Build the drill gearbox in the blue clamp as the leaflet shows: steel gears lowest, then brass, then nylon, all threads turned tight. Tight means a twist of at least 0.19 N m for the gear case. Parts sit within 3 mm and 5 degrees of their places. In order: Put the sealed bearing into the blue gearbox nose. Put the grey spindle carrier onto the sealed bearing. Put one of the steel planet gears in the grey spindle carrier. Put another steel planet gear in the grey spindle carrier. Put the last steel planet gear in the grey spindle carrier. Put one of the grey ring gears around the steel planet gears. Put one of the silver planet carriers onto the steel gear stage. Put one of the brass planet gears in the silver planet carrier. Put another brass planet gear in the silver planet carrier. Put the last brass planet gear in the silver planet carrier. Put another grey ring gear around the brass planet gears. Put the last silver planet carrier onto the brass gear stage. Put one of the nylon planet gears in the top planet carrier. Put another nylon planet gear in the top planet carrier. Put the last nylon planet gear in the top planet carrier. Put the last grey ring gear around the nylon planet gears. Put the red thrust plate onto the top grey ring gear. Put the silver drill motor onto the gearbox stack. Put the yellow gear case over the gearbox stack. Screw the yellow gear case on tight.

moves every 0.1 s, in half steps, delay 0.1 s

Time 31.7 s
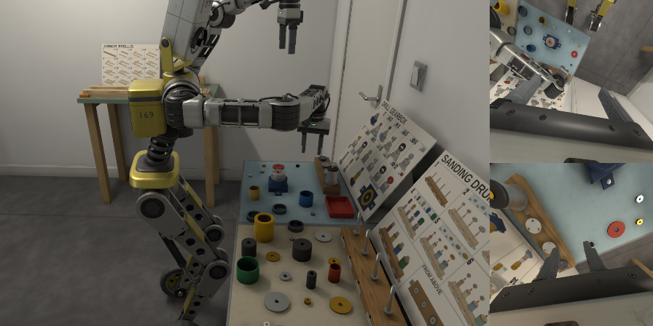C525 R556632554499600500404499529045e522575491 L530542561500600500486500599110e474517596

R554506545501468497500
R546510536499478498500
R534514527499488498500
R522516518
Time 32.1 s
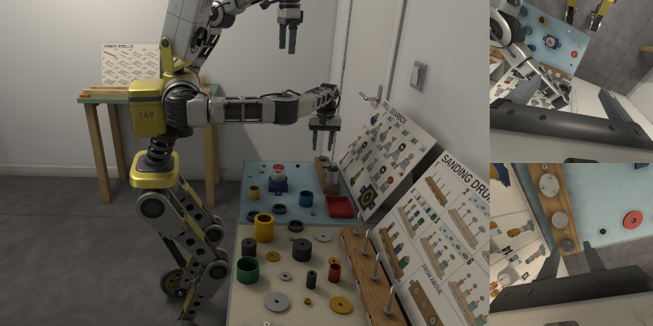C525 R568633564499600500400499507045e523576508 L530542561500600500486500599110e474517596

R512514509
R506510503
R503506501
hold
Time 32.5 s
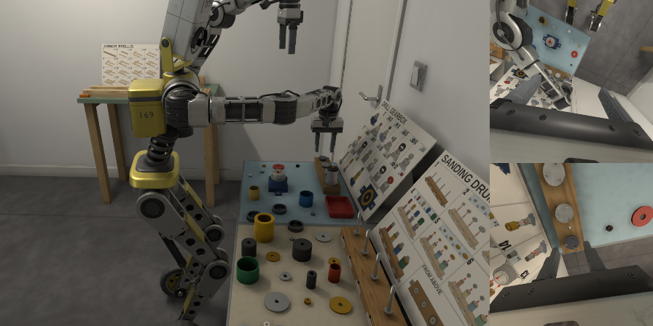C525 R572636566500600500400500505045e523578513 L530543561500600500486500599110e474517596

hold
hold
R499518498
R497534499
R497534499
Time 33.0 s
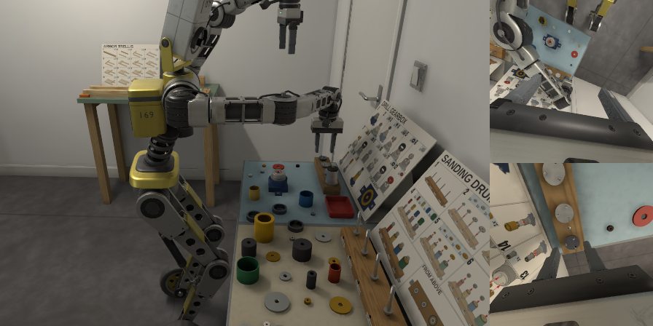C525 R571637566500600500400500505045e523579513 L530542561500600500486500599110e474517596

R500524500
R500514500e499500503
Le500500500
hold
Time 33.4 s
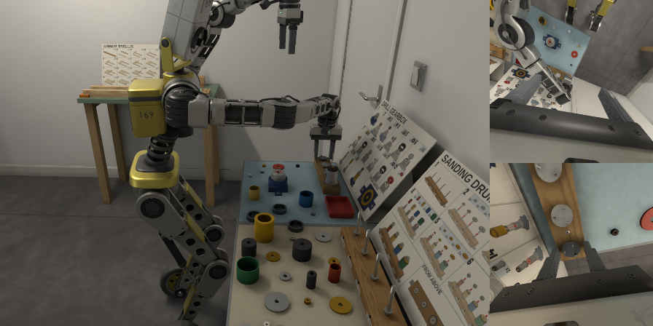C525 R571643566500600500400500505045e523581513 L530543561500600500486500599110e474516597

hold
hold
hold
R500500500500500500460
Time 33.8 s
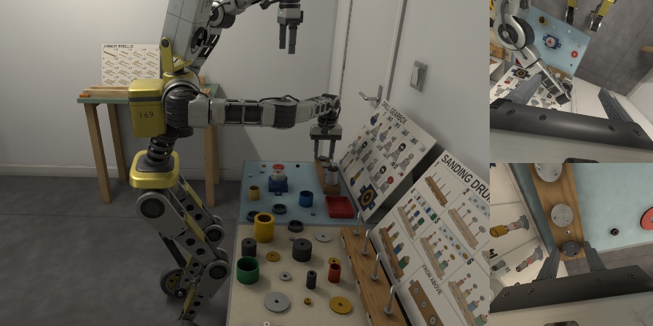C525 R571643566500600500400500505045e523581513 L530542561500600500486500599110e474517596

R500500500500500500460
R500500500500500500460
hold
R500490500
R500472500
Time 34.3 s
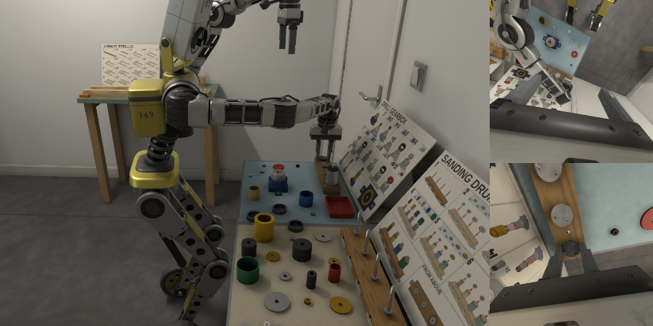C525 R571643566500600500400500505031e523581513 L530543561500600500486500599110e474517596

R500458500
R500454500
R490452490e500468479
R469448474
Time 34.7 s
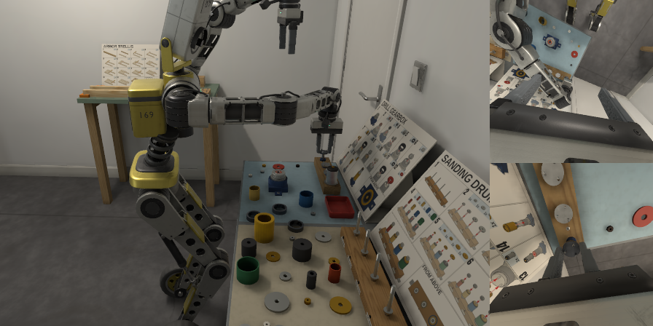C525 R571635566500600500400500505031e523578513 L530543561500600500486500599110e474517596

R448454454
R431474440
R423492433
R419498431
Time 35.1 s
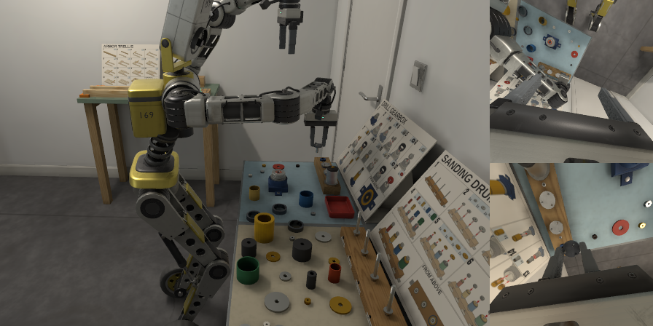C525 R561627558501600500400501505031e523572496 L530543561500600500486500599110e474517596

R419500431e473498405
R419502431e468496412 Le500498500
R419504431499502503500e463500415
R420504433e458502418
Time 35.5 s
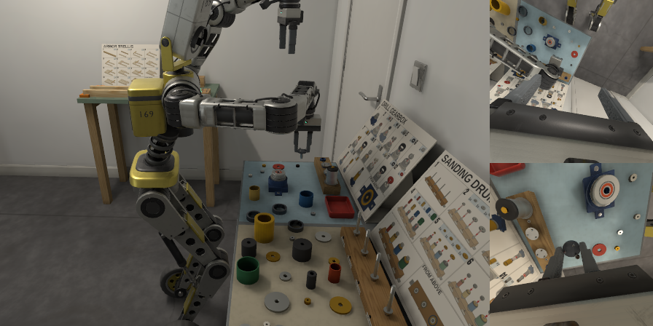C525 R544626543501600500400501505031e517572476 L530542561500600500486500599110e474516597

R428504438e459500431
R438504448
R455502461
R472502475
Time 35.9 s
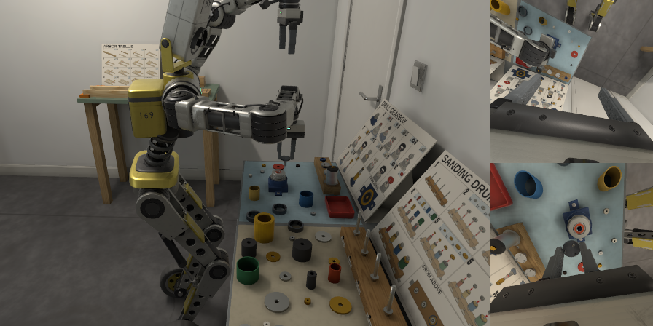C525 R529627530500600500400500506031e509572461 L530543561500600500486500599110e474517596

R483502487
R492500493
R495500496
hold
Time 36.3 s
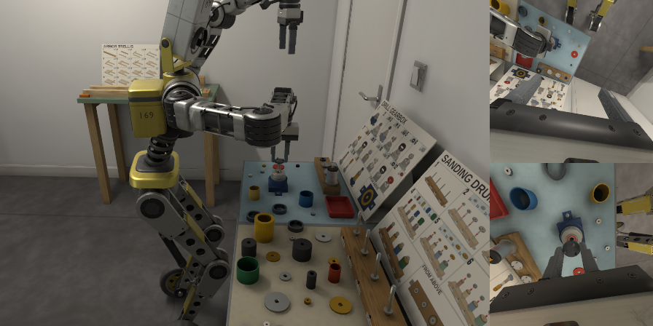C525 R524627526500600500400500506031e506573457 L530543561500600500486500599110e474517596

hold
hold
R500508500
R500518500
R500518500
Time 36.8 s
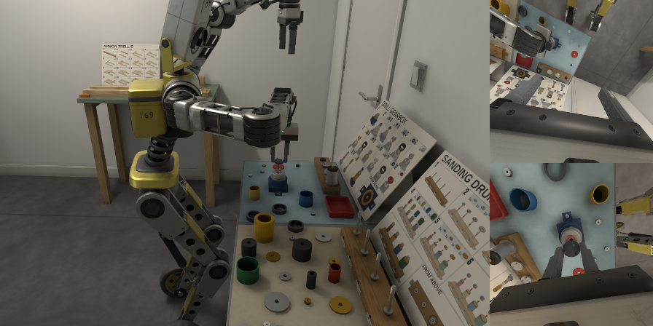C525 R524628526500600500400500506031e505573457 L530543561500600500486500599110e474517596

R500514500
R500516500
R500522500
R500526500
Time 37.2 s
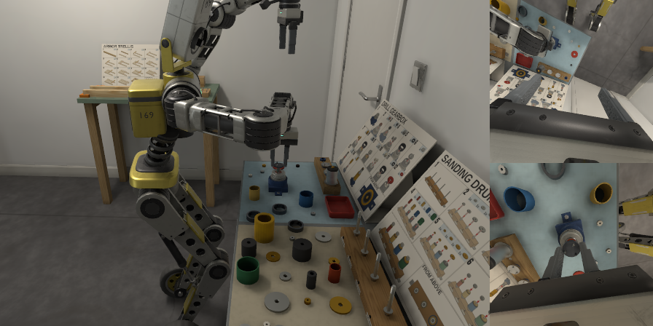C525 R524632526500600500400500506031e505575457 L530543561500600500486500599110e474517596

R500526500
R500516500
R500506500
hold
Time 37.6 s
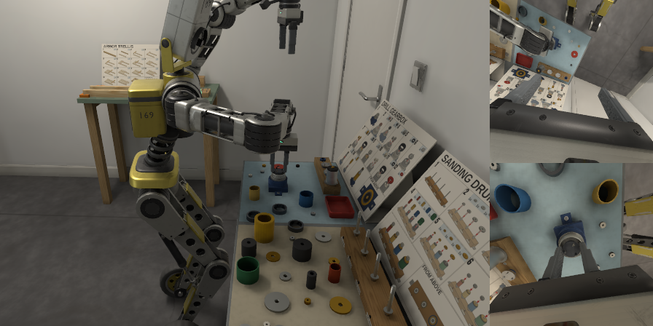C525 R524637526500600500400500506031e506577457 L530543561500600500486500599110e474517596

hold
R500500500500500500510
hold
hold
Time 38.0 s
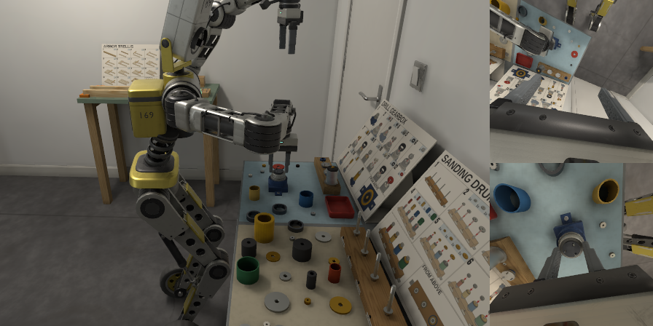C525 R524637526500600500400500506042e506577457 L530543561500600500486500599110e474517596

hold
R500498500
R500484500
R499470505
R487472530
R475480558
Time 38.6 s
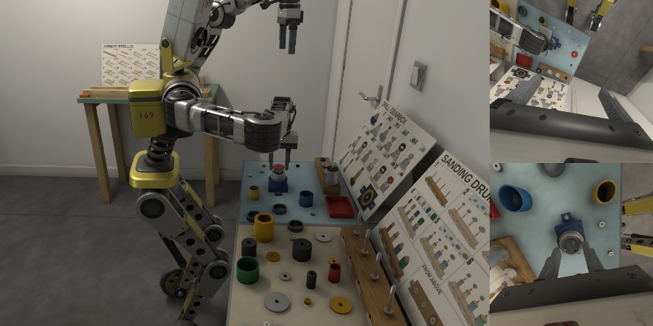C525 R524634526500600500400500506041e506576457 L530543561500600500486500599110e474517596

R466488577e545490562
R462496584e546490577
R463508585500498500500e544500581
R467518579e536506576
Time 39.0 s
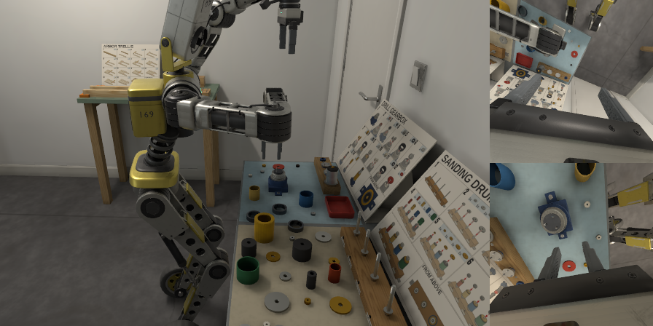C525 R518631541500600499400500506041e514574470 L530542561500600500486500599110e474516596

R476528555
R486536529
R494534510
R499524503
